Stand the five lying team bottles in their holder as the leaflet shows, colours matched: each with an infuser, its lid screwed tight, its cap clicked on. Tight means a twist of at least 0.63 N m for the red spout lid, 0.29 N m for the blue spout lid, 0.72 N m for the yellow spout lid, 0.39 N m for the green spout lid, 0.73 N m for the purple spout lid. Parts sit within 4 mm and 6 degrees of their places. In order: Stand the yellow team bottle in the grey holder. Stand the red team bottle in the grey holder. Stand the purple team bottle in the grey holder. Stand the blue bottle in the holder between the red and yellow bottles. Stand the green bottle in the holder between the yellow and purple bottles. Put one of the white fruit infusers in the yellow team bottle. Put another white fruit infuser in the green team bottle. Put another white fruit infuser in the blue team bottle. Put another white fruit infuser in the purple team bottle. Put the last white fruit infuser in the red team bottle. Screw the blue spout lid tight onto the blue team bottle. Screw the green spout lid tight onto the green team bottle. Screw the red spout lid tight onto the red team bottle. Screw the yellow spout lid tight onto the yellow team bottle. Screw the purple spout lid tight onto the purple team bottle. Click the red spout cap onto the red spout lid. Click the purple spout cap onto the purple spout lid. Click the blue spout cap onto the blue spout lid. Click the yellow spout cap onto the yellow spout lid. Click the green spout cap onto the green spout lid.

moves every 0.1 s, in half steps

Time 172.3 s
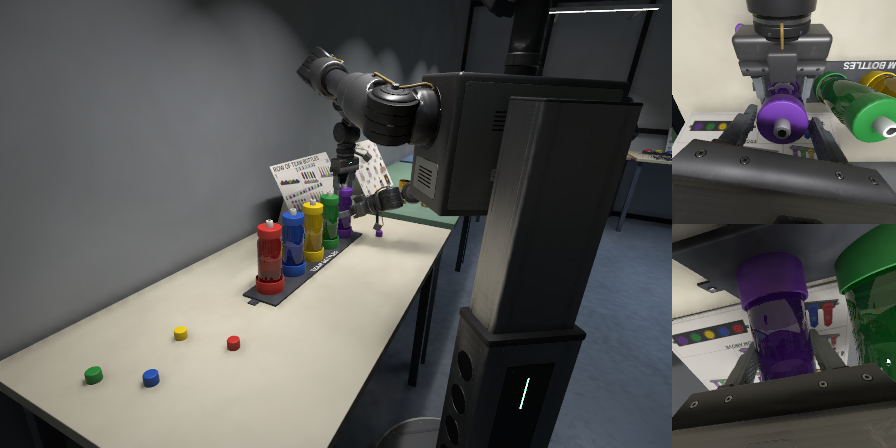C520 R508614583419543540456501410065e623560545 L512593581500600500442500419072e489492531

L499498498500398500500
L500498500500382500500
L500500500500374500500
L500500500500372500500
L500500500500374500500
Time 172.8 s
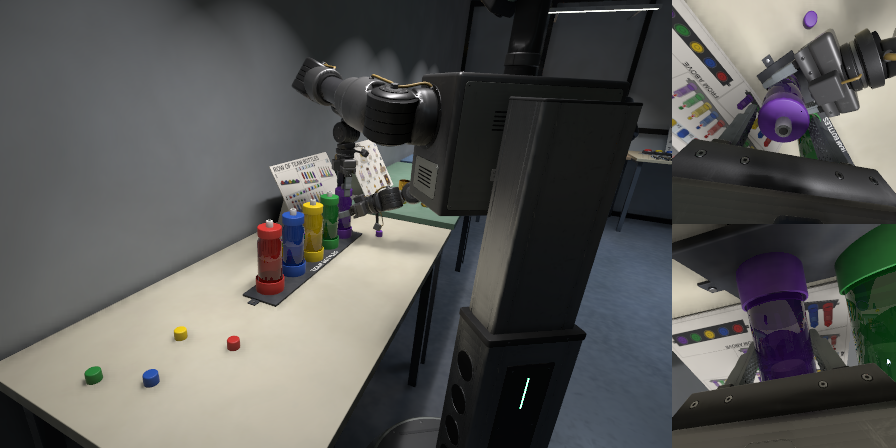C520 R508614583419543540456501410065e623560545 L512593581500600500540500408072e485498531

L502500499500372500500
L500500500500372500500
L500500500500372500500e497506500
L500500500500372500500e504496502
L502500499500374500500e504496502
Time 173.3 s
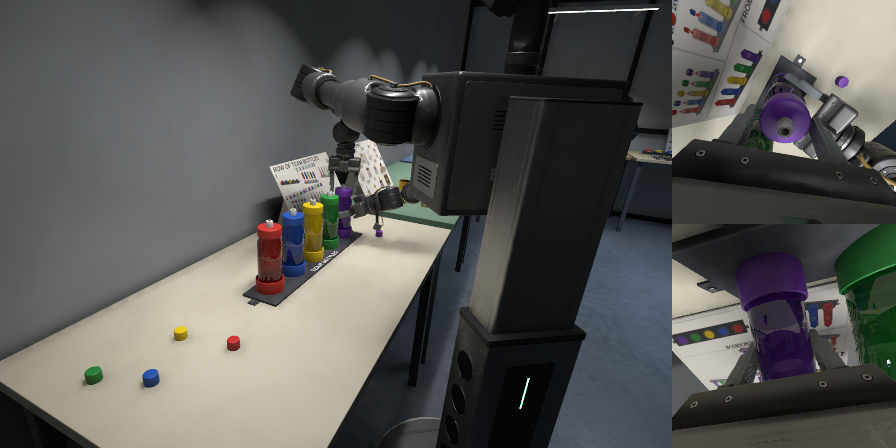C520 R508614583419543540456501410065e623560545 L512593581500600500600500496072e484502531

L502500499498384501500
L500500500500402500472e500502500
L502500499500442500500
L500500500500486500500
L502500499500530500500
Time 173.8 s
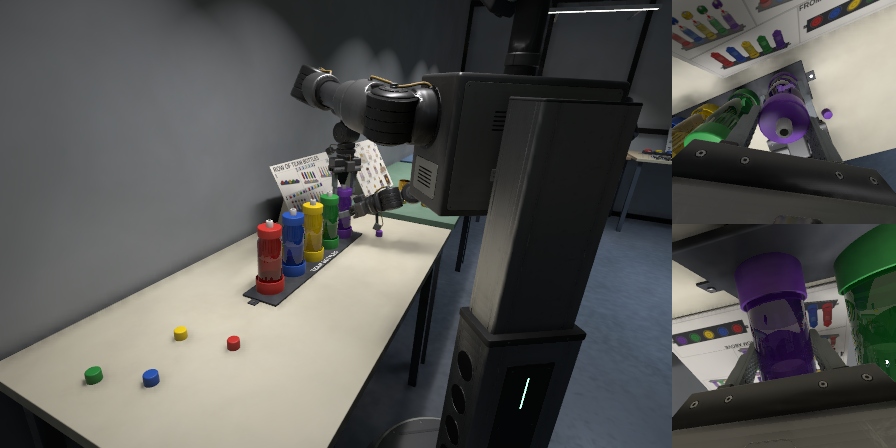C520 R508614583419543540456501410065e623560545 L512593581500600500589500546062e484502531

R501500502 L500500500500562500500e504480499
L500500500500586500500
L500500500500598500500
L499500498500604500500
L499500498500606500500
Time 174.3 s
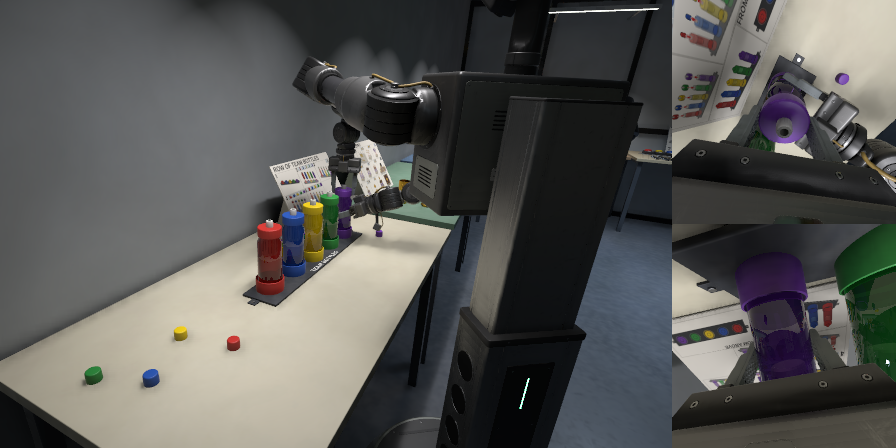C520 R508614583419543540456501410065e622560545 L512593581500600500596500471062e486498531

L500500500500606500500
L500500500500604500500e506492501
L500500500500594500500e500500500
L500500500500582500500e493506497
L499500498500562500500
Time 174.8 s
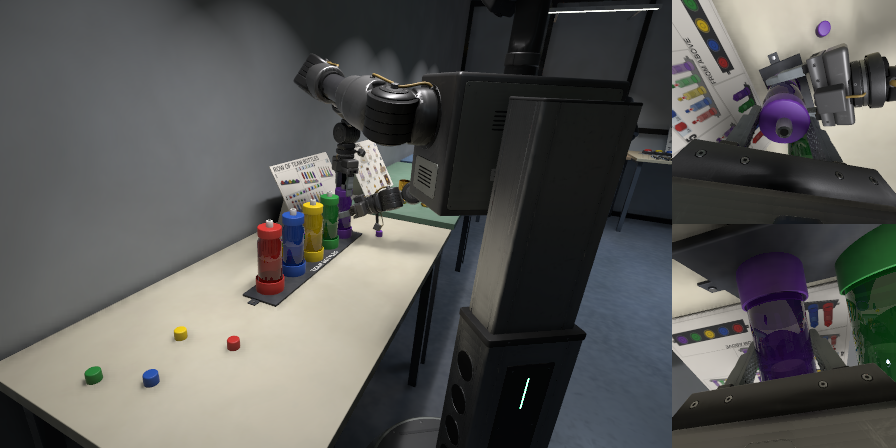C520 R508614583419542540456501410065e623560545 L512593581500600500545500411062e487496531

L500500497500544500500
L500500497500532500500
L502500499500530500500e500500500
L502500499500530500500e498508501
L502500499500530500500
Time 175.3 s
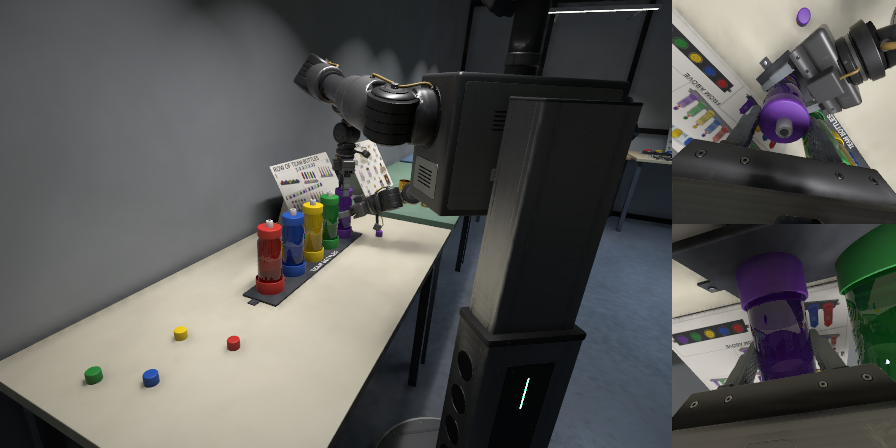C520 R508614583419542541456501410065e623560545 L512593581500600500518500402062e487496531

L499500498500530500500
L499500498500532500500
L500500497500534500500
L500502497500534500500
R500500500500498500500 L500500500500494500500
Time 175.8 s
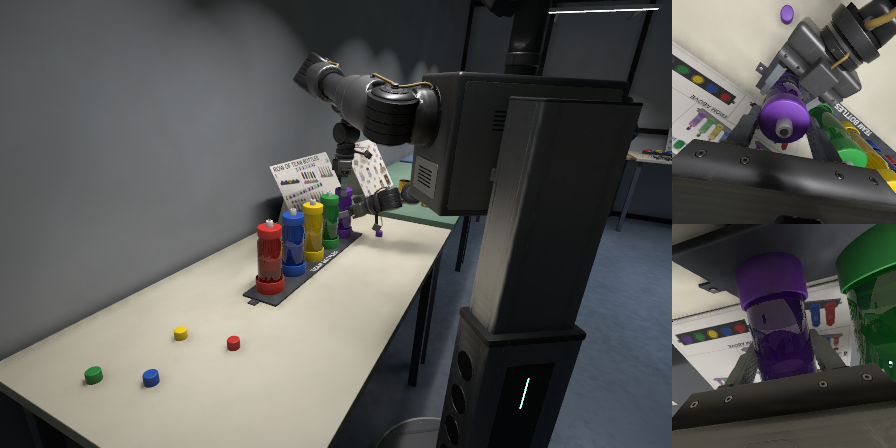C520 R508614583420542543453501412066e622560545 L512593581500600501497501400062e487495531

hold
hold
hold
hold
R501500502502506499519 L500500500500494500517
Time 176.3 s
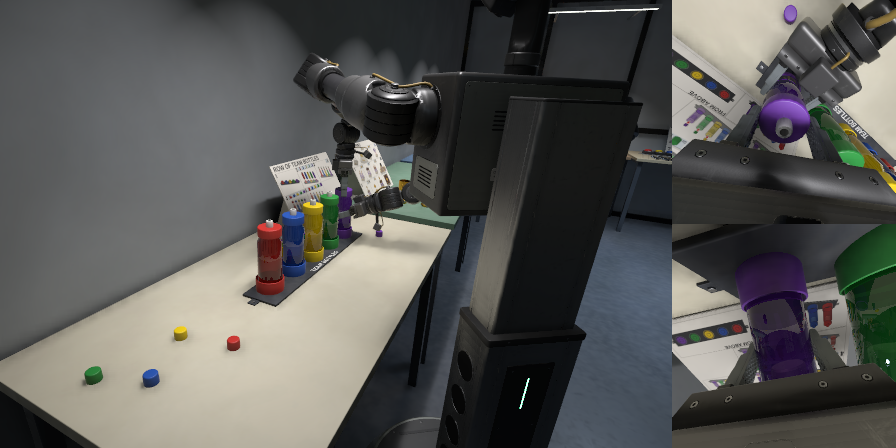C520 R508614583419542540456501410066e623560545 L512593581500600501502501400062e487496531

hold
hold
hold
R505496497 L500490500
R519488489 L500464500
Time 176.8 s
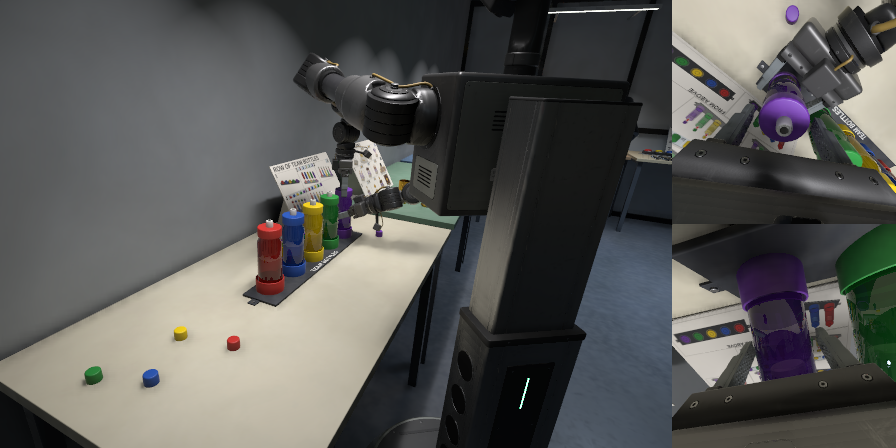C520 R509614583420543542454502411085e623560545 L512592581500600500505500400079e487496531

R542478480 L500436500
R574466469 L502416499
R600462465499500496500e607478544 L503418498
R622480474497498485500e613462544 L503446498
R633504486493496473500e607454539
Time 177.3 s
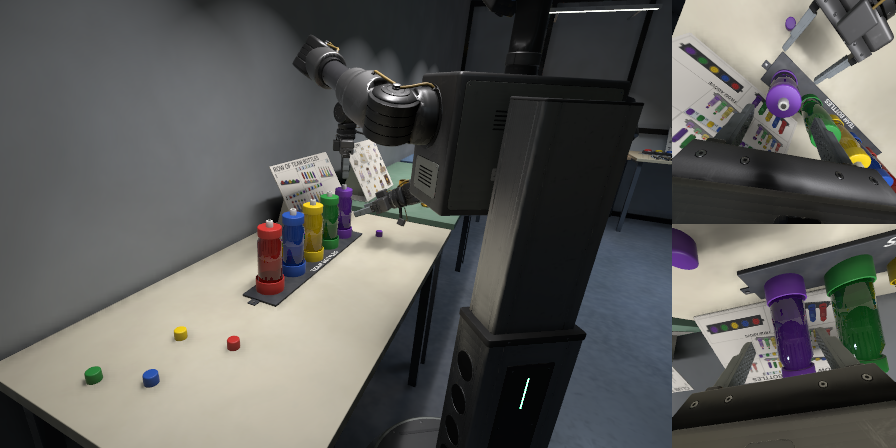C520 R531607576423548541455503411085e644556554 L512576581500600501505501400079e486485528

R638522497493494466500e599450532 L498500501
R639526501492492464500e590446526
R642528502490492463500e586444520
R643526501490492463500e579444514
R648526500490492463500e574442511
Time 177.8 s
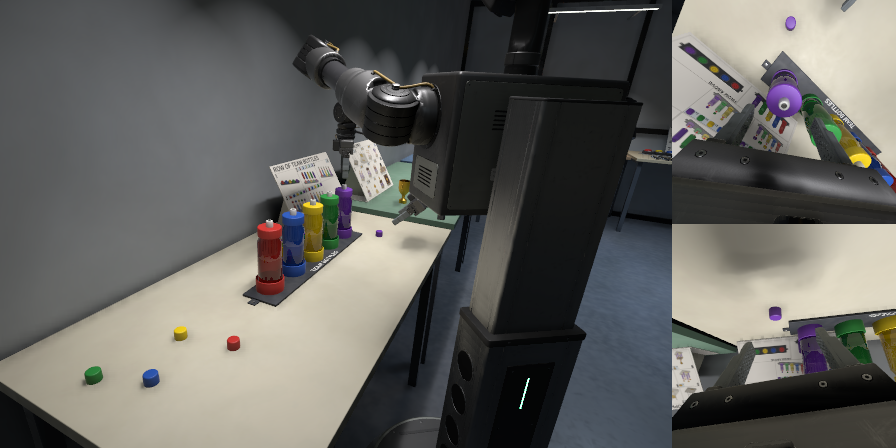C520 R566613575439572533462510408085e667543559 L512576581500600500505500400079e487485528

R648526500489492461500e569444507
R646526501489492461500e564444503
R643524501488492462500e558452498
R648524500488490462500e558452495
R648524500486490463500e551458493
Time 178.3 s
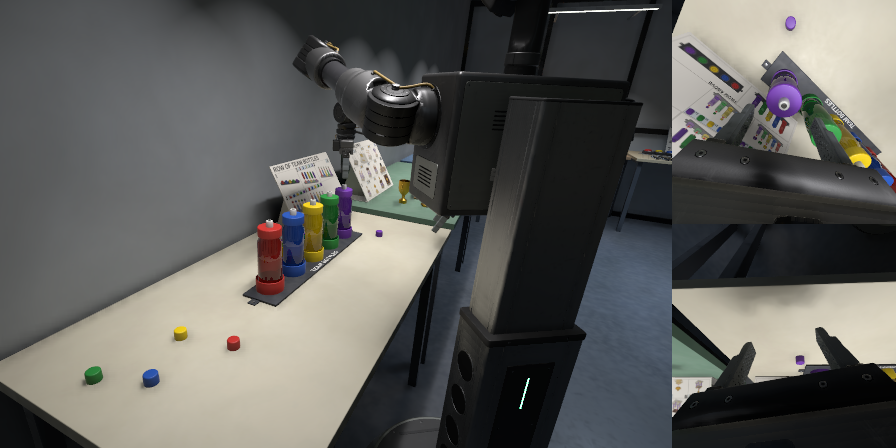C520 R602619575462590521473511404085e684531559 L512576581500600500505500400079e487485528

R650524500486490463500e550460491
R648522500486490463500e545464490
R646520498486490463500e539470489
R645520499486490466500e538474488
R634518498487492468500
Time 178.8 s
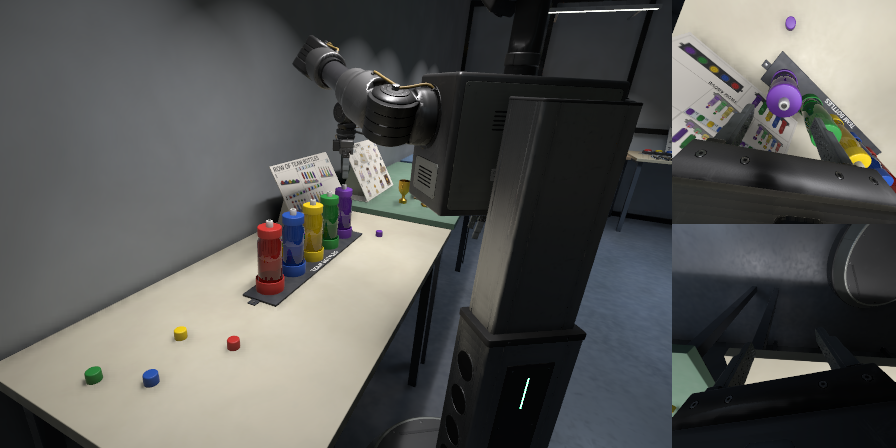C520 R638625574488599508484506402085e695523556 L512576581500600500505500400079e487485528

R613514500487494472500
R580510499490494480500
R549506499493496487500
R523502501
hold
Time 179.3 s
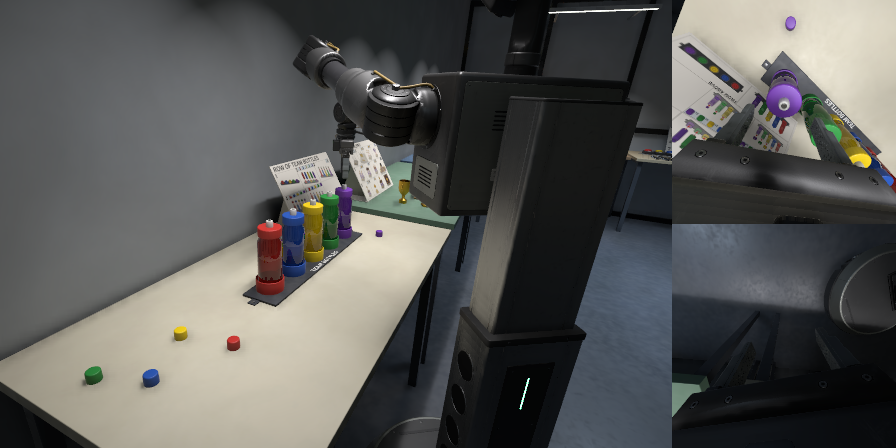C520 R653626574500600502488502401085e699522555 L512576581500600500505500400079e487485528

R500500500
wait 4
R499500498
hold
hold
hold
B500500501
B501500508
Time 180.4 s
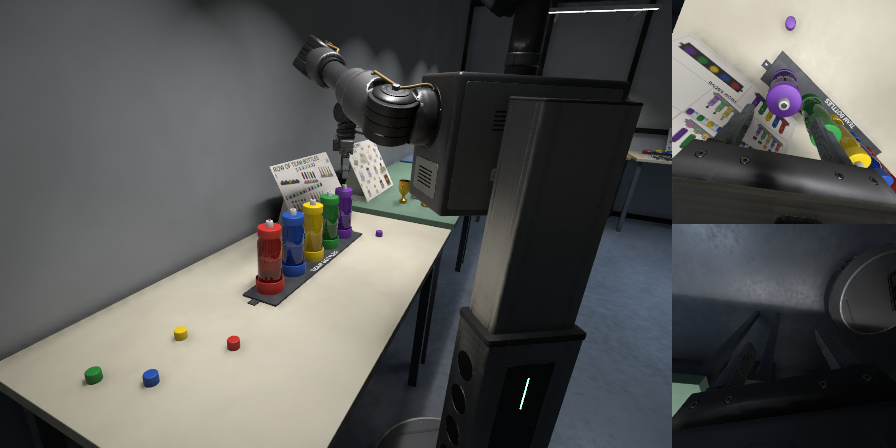C520 R652627574500600502488502401085e699522555 L512576581500600500505500400079e486485528

B502500520
L497500500 B503500533
R496498501 B504500543
R494498499 B505500552
L496500498 B506500561
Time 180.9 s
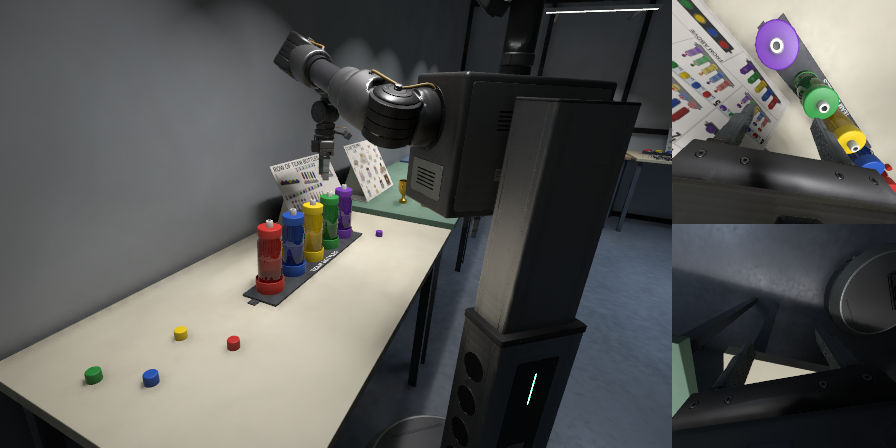C520 R630626583500600502504502400085e682522569 L490576568500600500521500402079e476485514

R497500500 B507500568
B507500573
L499500498 B507501576
B507501576
B507501574
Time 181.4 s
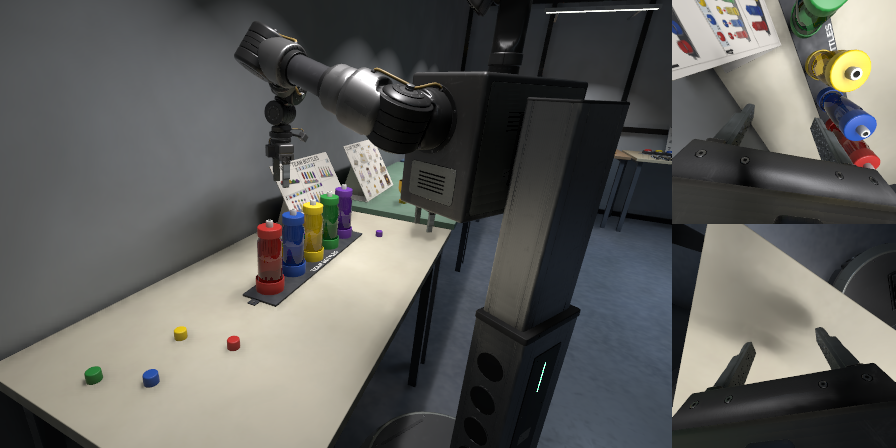C520 R587627591499600502532502405085e642522592 L457576537500600500547500412079e459485481

B507501571
B507500565
B506500558
B505500550
R503500500 B504500539
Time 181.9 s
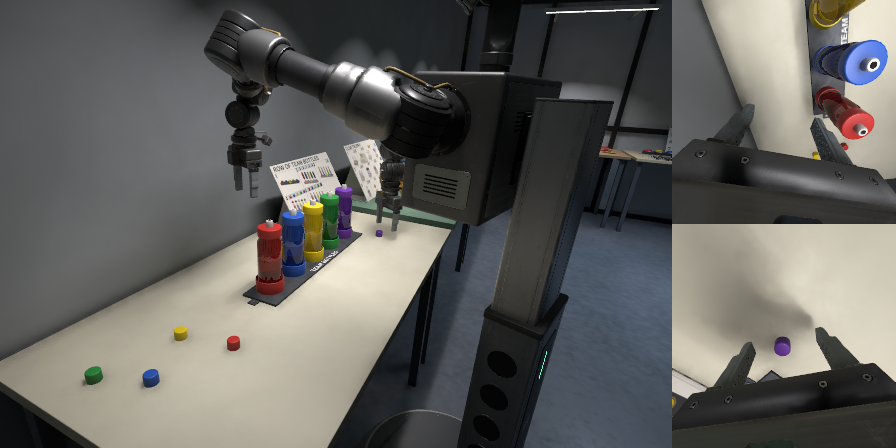C520 R553627588499600502552502415085e604522602 L439576506500600501566500425079e452485451

L503498500 B502500528
R504500502 B501500516
R506500501 L503498505
hold
L502500503
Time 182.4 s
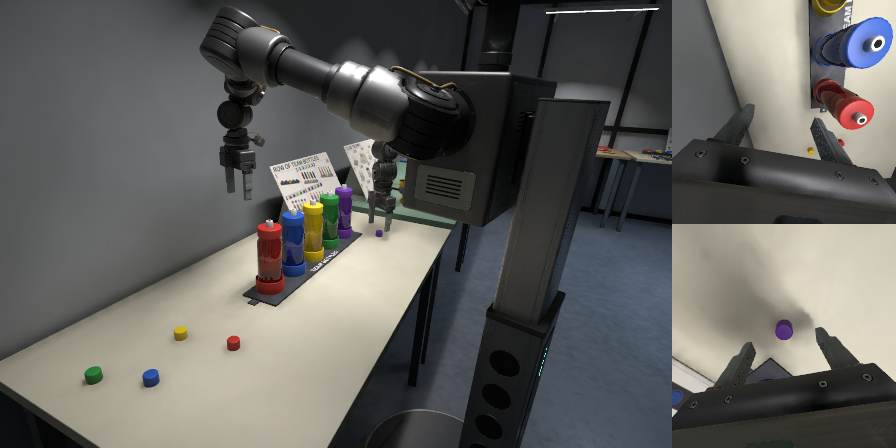C520 R548627587499600502555502417085e596522603 L437576501500600500569500427079e452485444

hold
hold
L502506486500500500465
L506516471500498500500
L511532443500496500500
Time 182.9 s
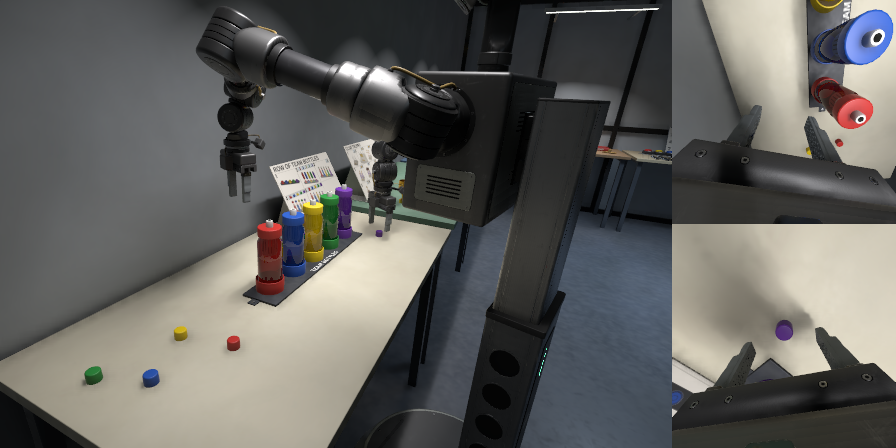C520 R548627587499600502555502417085e596522603 L438578497500600500569500428054e451485442

L514544416500494500500
L516556395500494500500
L518560388500494500500
L522562386500494500500
L524562386499494498500e481552395
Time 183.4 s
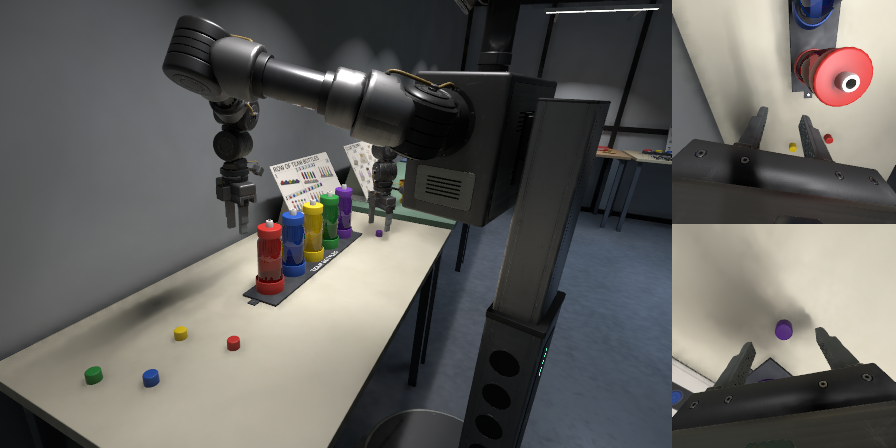C520 R548627587499600502555502417085e596522603 L442592471499600500573501432044e444493420

L521560389499494498500
L520562387499494498500e496562395
L520562387500494500500e504562389
L522564386500492500500
L522562386500494500500
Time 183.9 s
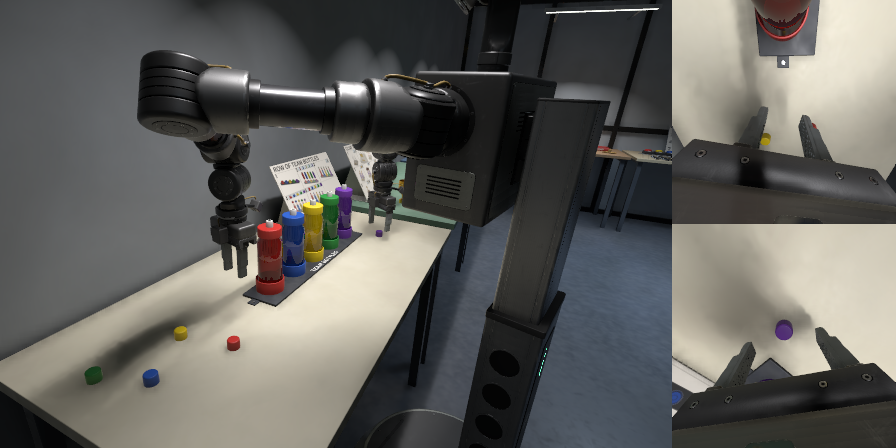C520 R548626587499600502555502417085e596522603 L447608443500600500577500436044e443507393

Re500500500 L523562388500494500500e529554393
L522562386500494500500
L520560390500494500500
L514558416500494500500
L509552447
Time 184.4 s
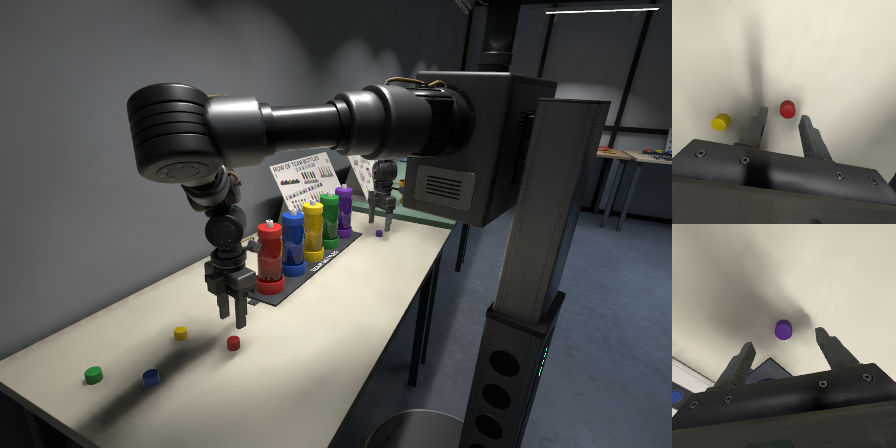C520 R548626587499600502555502417085e596522603 L451623418500600500580500440044e452518369

L505534477
hold
L500502500
hold
hold
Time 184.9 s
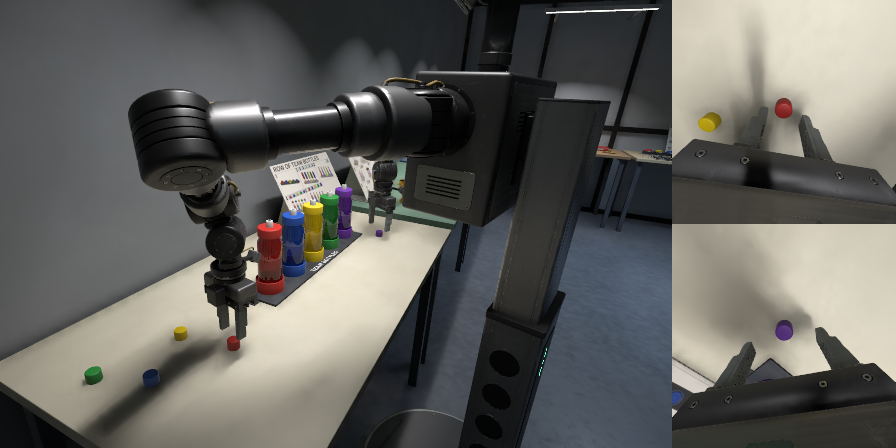C520 R548627587499600502555502417085e596522603 L451626416500600500580500440044e453520367

L500516500
L501534502
L501542502
L500538500500500500472
L500524500
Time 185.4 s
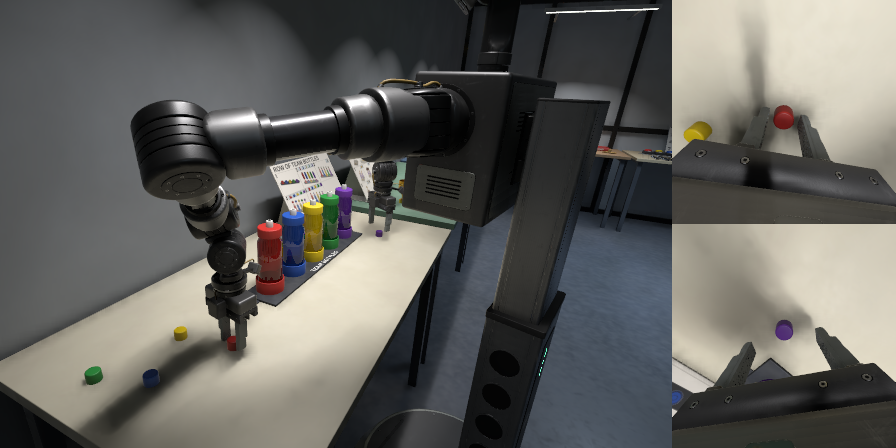C520 R548627587499600502555502417085e596522603 L451634416500600500580500440033e452523370

hold
L500500500
R501500502500498500460 L500494500
R504500502499494498500 L501466504
R507500503499488498500 L502434516
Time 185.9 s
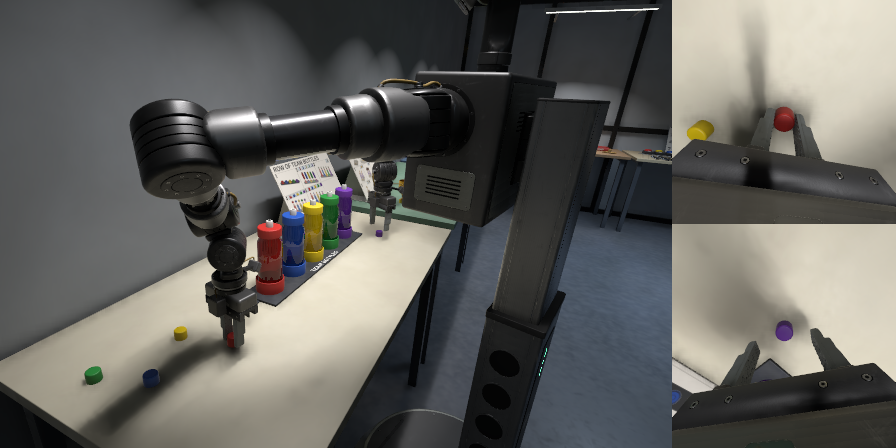C520 R548627587499600501558501418065e596522603 L451631417500600500580500440026e452523369

R507498500 L507416544
L512410572
R501500502 L515408590
L514408591
L514408591
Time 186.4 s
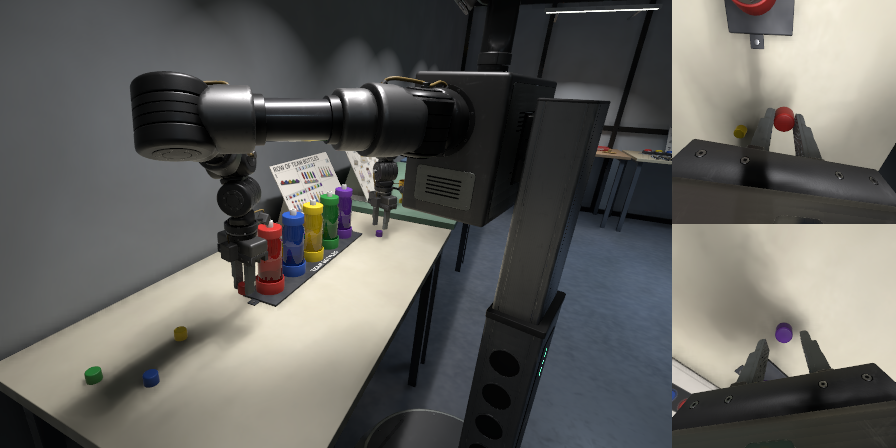C520 R549627587499600501560501420045e596521603 L454608435500600501580501440026e447514379

L514408591e475442589
L516410592e481422597
L515412593e491416600
L516420597e497428598
L517430603e506428604
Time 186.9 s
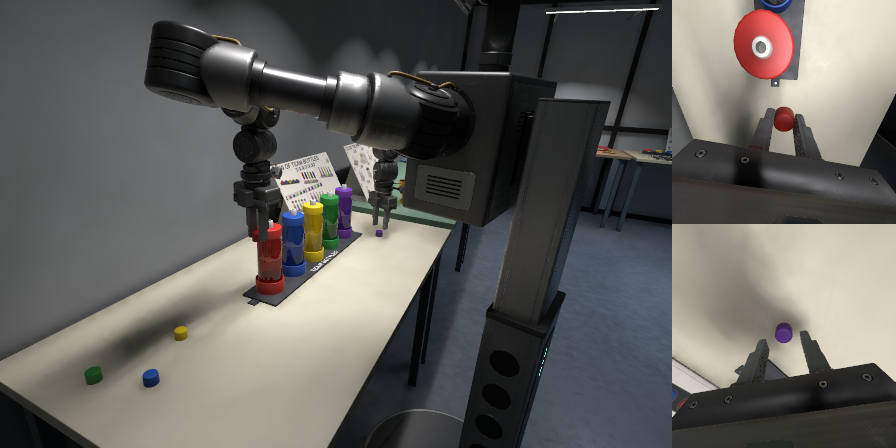C520 R549627587499600501560501420045e596521603 L458587459500600500580500440026e443497402

L518438608e512432609
L516452602e515450600
L511480573
L505508538
L500516510
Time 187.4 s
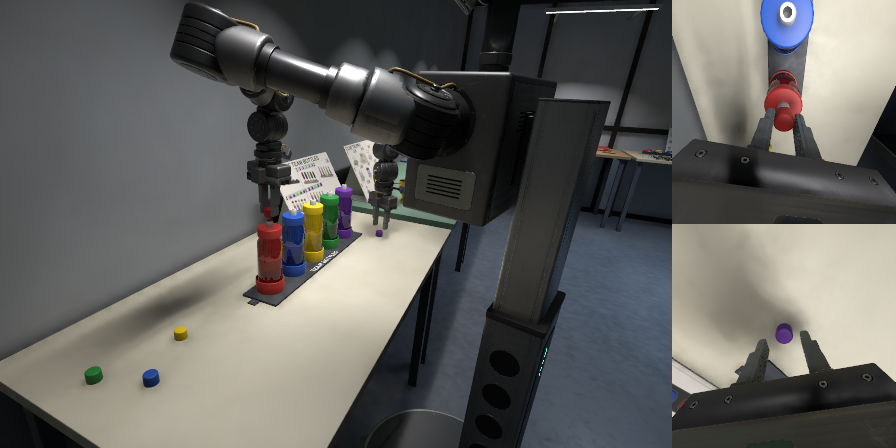C520 R549627587499600501560501420045e596521603 L462580477500600500580500440026e446487422

hold
L500502497
hold
hold
hold
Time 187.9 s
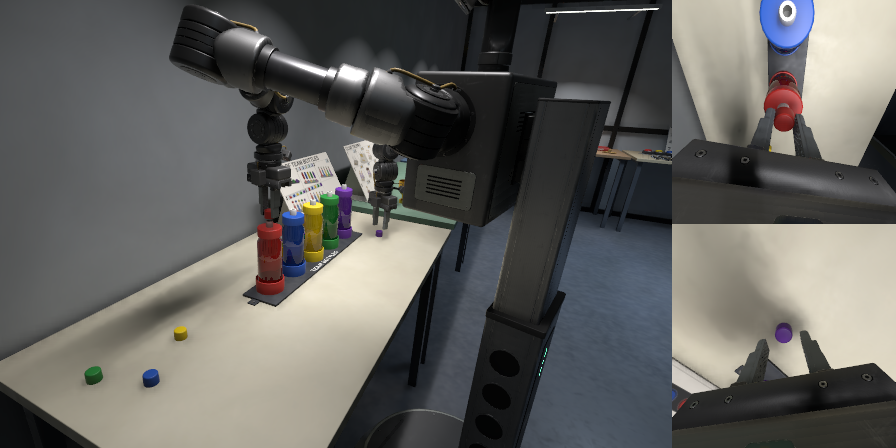C520 R549627587499600501560501420045e596521603 L462581477500600500580500440026e446488423

L497508500500502500500
L497518500
L497526500
L500530500
L500530500
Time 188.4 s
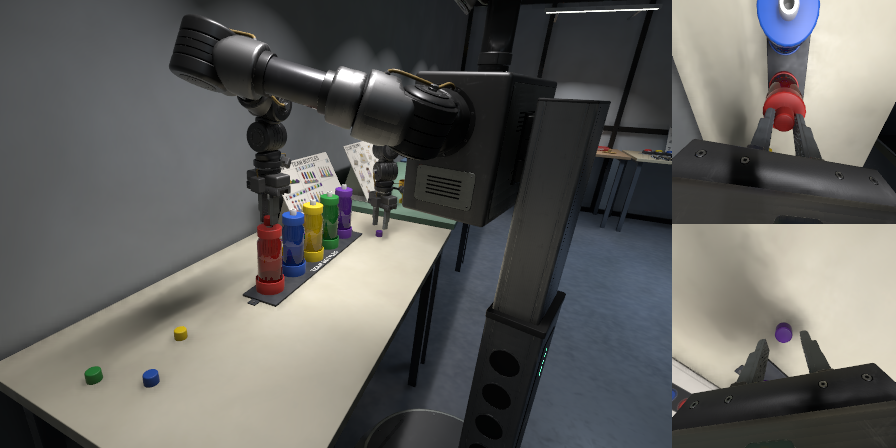C520 R549626587499600501560501420045e596521603 L461586477500600500579500439026e445491424

L500524500
L502514499
hold
hold
hold
